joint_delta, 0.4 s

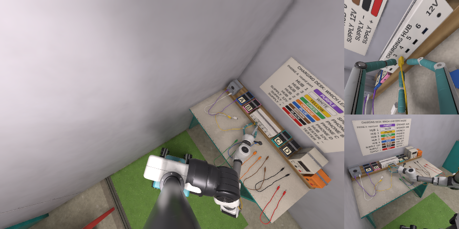R joints -23 24 13 91 -68 -11 -82, 511 -560 58, 89 -38 -26, -24 10 -97, 29, tips 0 -22 200, 18 11 199, -18 10 200. Torso joints 488. Base. Camera 27 5 1142, 35 9 -93, 24 -97 0

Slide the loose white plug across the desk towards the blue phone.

R520574332662791086332498t500501500i499500500m500500500 B500500500
